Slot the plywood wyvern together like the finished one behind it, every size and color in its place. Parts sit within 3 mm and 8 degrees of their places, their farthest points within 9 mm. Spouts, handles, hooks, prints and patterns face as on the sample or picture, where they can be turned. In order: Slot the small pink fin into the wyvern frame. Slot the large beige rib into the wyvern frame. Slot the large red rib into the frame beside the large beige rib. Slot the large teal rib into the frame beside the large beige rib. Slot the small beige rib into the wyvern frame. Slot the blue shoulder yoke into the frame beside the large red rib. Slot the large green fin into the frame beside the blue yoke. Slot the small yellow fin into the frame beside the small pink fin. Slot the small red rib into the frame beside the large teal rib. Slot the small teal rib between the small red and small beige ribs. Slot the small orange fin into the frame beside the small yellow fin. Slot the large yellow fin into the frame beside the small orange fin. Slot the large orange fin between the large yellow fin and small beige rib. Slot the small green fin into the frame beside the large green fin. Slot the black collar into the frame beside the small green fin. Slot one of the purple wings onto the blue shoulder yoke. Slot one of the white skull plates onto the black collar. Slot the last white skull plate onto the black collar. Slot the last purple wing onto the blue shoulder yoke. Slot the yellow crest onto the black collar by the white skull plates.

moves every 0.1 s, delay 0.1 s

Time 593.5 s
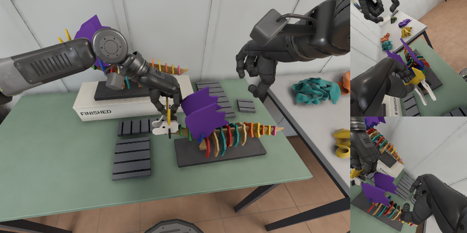C549 R541558325499600506478494597018t517524606i517570608m506544574r490540566l479539559e621538288 L495587331507599491401506488007t515464624i523442625m505442626r490457556l478458551e402547295 E492547

L501495496488500500500r500500503l500501503
L500498496489500501500t501502500m501499500r500501503
L500498496491500501500r500502507l501502506
L500498497494500500500r500501504l501501504
L499498498l500500503
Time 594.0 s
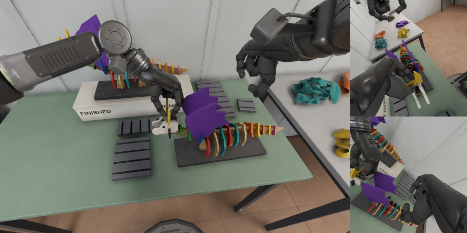C549 R541558325499600506478494597018t517524606i517570608m506544574r490540566l479539559e621537288 L496586329506596474401503487012t515467624i523440626m506440626r490459562l478460556e405548297 E492547

Li501499500r500500502l500500502
Lr500500502
hold
L499500499500499499500r500500502l501500501
L498501500500498498500
L497502500500498498500t500496500i500506500m500506500r500501502l501501501
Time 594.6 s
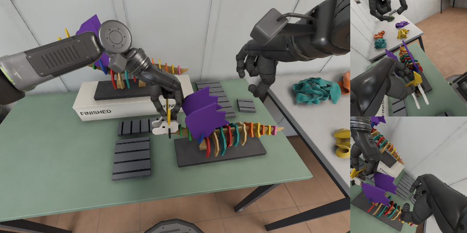C549 R541558325499600506478494597018t517524606i517570608m506544574r490540566l479539559e621537288 L496586329508596474401504486013t515467624i524439626m506440626r490459564l478460558e404549296 E492547

Ll500501501
L499499499500500499500t500496500i500506499m500506499
Lt500496500i499506499m500501499
Lt500499500i499502500m500502499
Lt501490497i498505499m500505498r500500499l501500499
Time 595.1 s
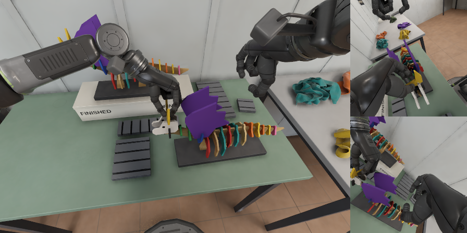C549 R541558325499600506478494597018t517524606i517570608m506544574r490540566l479539559e621537288 L495586329510596474401506485004t515464625i524445626m506445625r490460566l478461559e404550296 E492547

Lt502481492i498508496m499510495r500500497l501500497
Lt503476489i497512495m499512494
Li498511495r500500497
Lt502477490i498512495m500512494r500500497l501499497
L499498497504500500500
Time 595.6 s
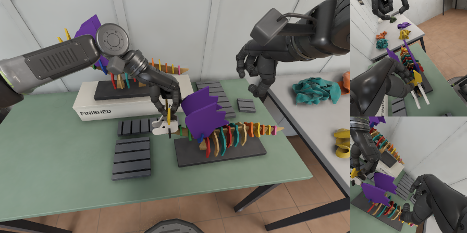C549 R541558325499600506478494597018t517524606i517570608m506544574r490540566l479539559e621537288 L495587329510596474401506485000t515461624i524446625m506446625r490460562l479461556e404550296 E492547

L499498496510500501500i497512495m499512494r500500497
L499498494514500502500r500499497l500500498
L499498493515500502500e490487493
Re501497498 L499499493513500501500r500499497l500500498
L499500495510500501500
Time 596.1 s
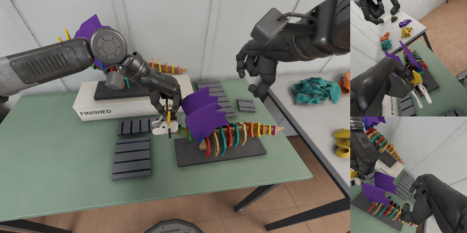C549 R541558324499600506478494597018t517524606i517570608m506544574r490540566l479539559e621537288 L495586328507600495401506486000t515462624i523446625m507446625r490459558l479460553e399545293 E492547

L499501497507500501500
L499503498t503477490r499499499l500499499
L499504499
L499505499
L498506499r500498499l500499499
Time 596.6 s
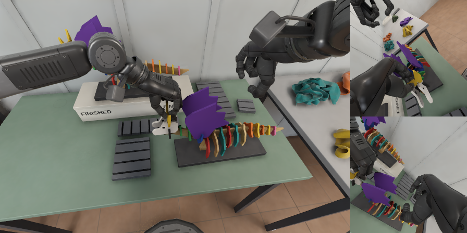C549 R541558325499600506478494597018t517524606i517570608m506544574r490540566l479539559e621537288 L496587328506600502401506486000t516462624i523446625m507446625r490458556l478459551e399544292 E492547

L498507499
L498507499
L498507499
L498507499
hold
